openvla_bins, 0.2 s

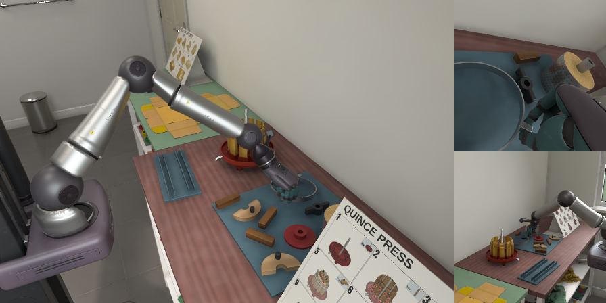R 182 146 1033, 5 85 53, 90 19 -39, 0, tips 15 37 124, 16 57 125, 6 44 68, -10 40 60, -21 40 54. Base. Camera 736, -5 -85 -53

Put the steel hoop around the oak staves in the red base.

132 99 123 128 128 128 0 128 128 128 128 128 128 128 128 127 128 129 127 128 129 127 128 128 128
